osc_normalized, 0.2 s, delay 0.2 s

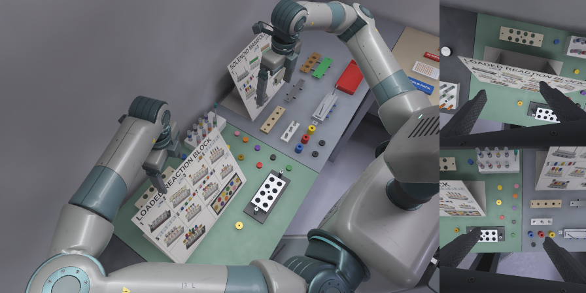R 491 -177 400, 0 0 -100, 0 -100 0, 128. L 525 243 363, -1 0 -100, 47 -88 0, 107. Base. Camera 153 405 1095, 38 -37 -85, -71 -70 -1

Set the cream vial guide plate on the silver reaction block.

[0.000, 0.000, 0.000, 0.000, 0.000, 0.000, -1.00, 0.118, 0.009, -0.034, 0.002, -0.012, 0.226, -0.53, 0.000, 0.000, 0.000]
